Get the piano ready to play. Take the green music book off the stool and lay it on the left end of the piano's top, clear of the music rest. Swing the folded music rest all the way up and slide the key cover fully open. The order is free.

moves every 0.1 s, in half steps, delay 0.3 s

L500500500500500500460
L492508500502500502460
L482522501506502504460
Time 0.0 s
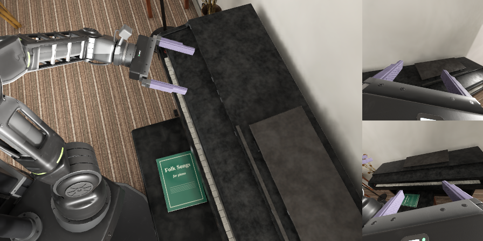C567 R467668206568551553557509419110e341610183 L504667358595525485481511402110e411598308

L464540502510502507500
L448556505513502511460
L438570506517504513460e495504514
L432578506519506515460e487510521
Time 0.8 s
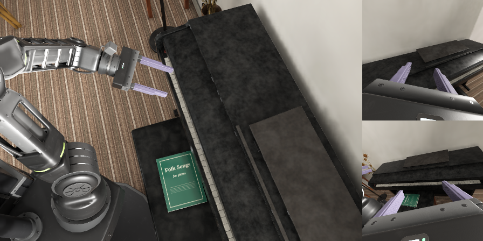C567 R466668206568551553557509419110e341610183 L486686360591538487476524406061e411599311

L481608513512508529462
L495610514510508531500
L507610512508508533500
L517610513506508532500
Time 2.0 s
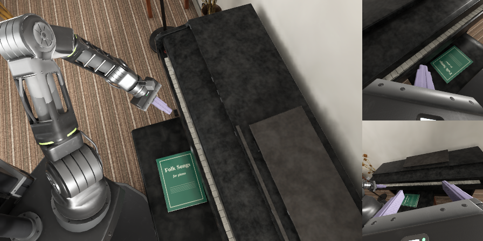C567 R467668206568551553557509419110e341610183 L485750368557580484448521417000e417620348

hold
hold
hold
hold
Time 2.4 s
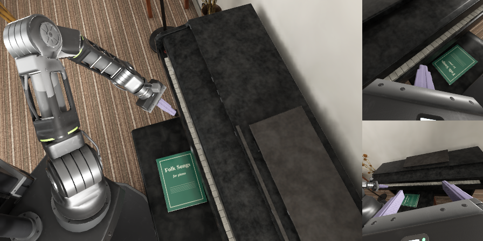C567 R467668206568551553557509418110e341610183 L487754369557581485448521418000e418625353

hold
L500496500
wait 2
L504500498
L514500501
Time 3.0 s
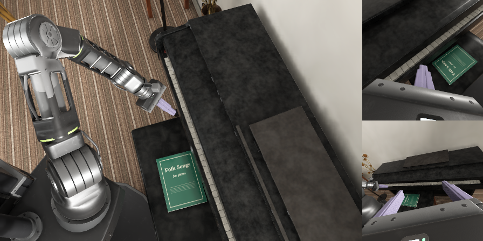C567 R467668206568551553557509418110e341610183 L487754369557581485448521418000e418625352

L524500505
L533498510
L539498512
L543500513
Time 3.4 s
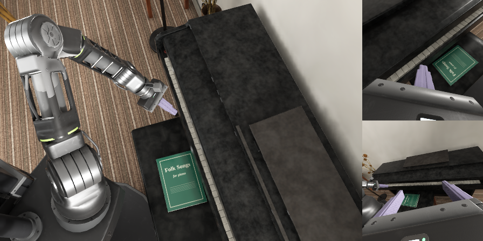C567 R467668206568551553557509418110e341610183 L489754369557581485448521418000e419625353

L547500513
L555498515
L563498518
L567498520
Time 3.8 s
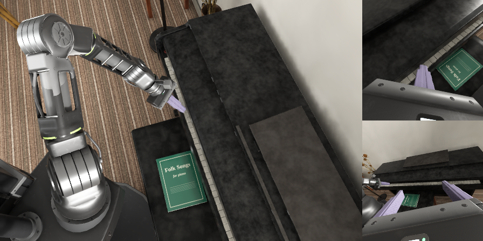C567 R467668206568551553557509418110e341610183 L498754372557581485448521418000e424627355

L569498520
L567498520e535520512
L559498518e525522512
L545498513e514518509
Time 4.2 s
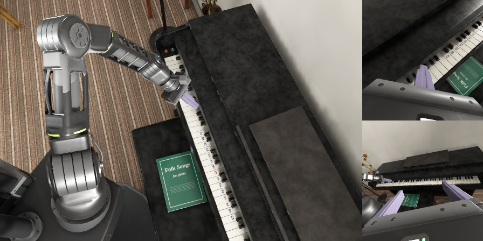C567 R467668206568551553557509418110e341610183 L511754376557581485447521418000e433629357

L532498508e510514507
L526498508e510512505
L524498505e508510504
L516498503e504508504
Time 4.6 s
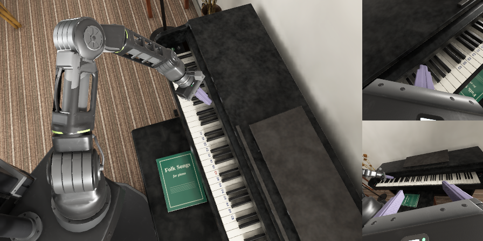C567 R467669206568551553557509418110e341610183 L523754380556581485447521418000e440634360

hold
hold
L500496500
L482494493
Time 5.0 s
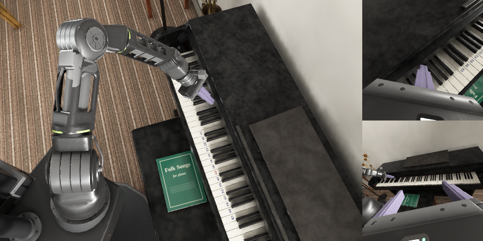C567 R466668206568551553557509419110e341610183 L525754381556581484447520418000e441635360

L453490483
L429490478
L415488473
L408488471
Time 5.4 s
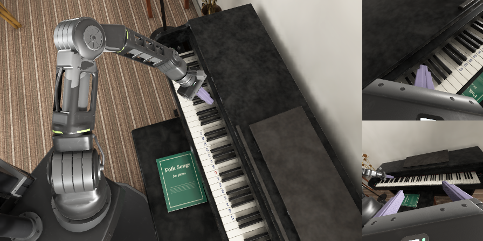C567 R467669206568551553557509418110e341610183 L523753379557581485447521418000e439634360

L404488470
L406488468
L406488466
L410490463498502500540
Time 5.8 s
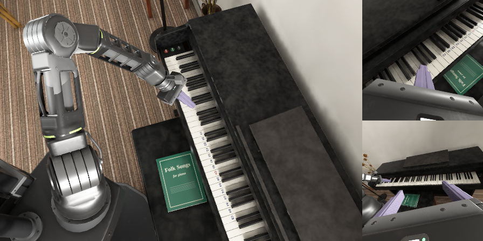C567 R467668206568551553557509419110e341610183 L503751374557581485448522417000e426628356

L425500447496502502540
L446512429492502504540
L479524415490504503540
L507532408490506505540
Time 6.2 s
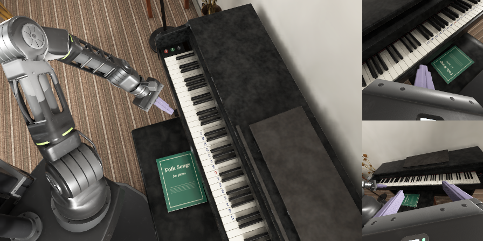C567 R467668206568551553557509418110e341610183 L483749366557581485448521418000e412622349

L523538409488506505540
L529540410488506505540
L529538410488506505540
L527536411490506507539
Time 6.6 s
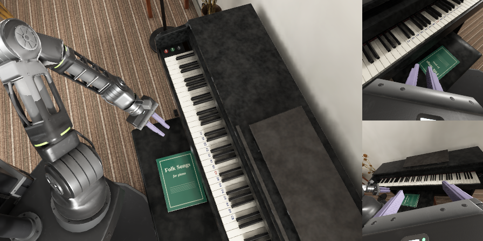C567 R467668206568551553557509418110e341610183 L480755347554581477445514418027e408623348

L523530417492504506500
L518522427492504504500
L513514445494504504500
L508510462496502504500
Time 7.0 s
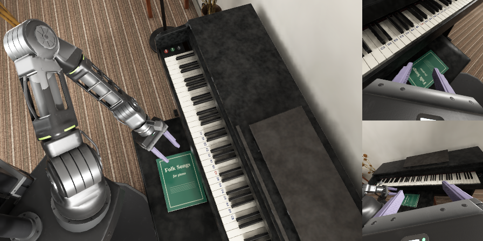C567 R467668206568551553557509418110e341610183 L487763328550581468441505420063e412633357

L503504480
L500500494
hold
hold
